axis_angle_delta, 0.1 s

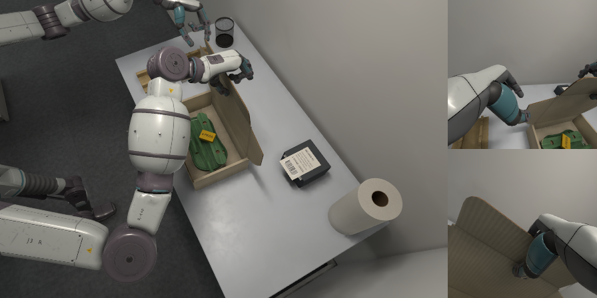R 846 -146 317, 39 -11 -91, 92 0 39, 42, tips 21 14 153, 21 99 155, 9 55 93. L 826 121 275, 0 -71 -71, -100 0 0, 23, tips 21 -28 154, 23 -88 155, 8 -54 93. Base. Camera 574 -627 992, 19 39 -90, 90 -43 0

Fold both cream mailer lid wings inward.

right position: -0.4 0.0 0.0; rotation: -0.03 -1.00 0.00 9.8; gripper: 2.8; thumb: 0.0 0.3 0.0; index: 0.0 0.0 0.0; middle: 0.0 -0.1 0.0
left position: 0.0 0.0 0.0; rotation: 0.67 0.60 0.45 0.1; gripper: 2.2; thumb: 0.0 0.1 -0.1; index: 0.0 0.0 0.0; middle: 0.0 -0.1 0.0
base: 0.0 0.0 0.0
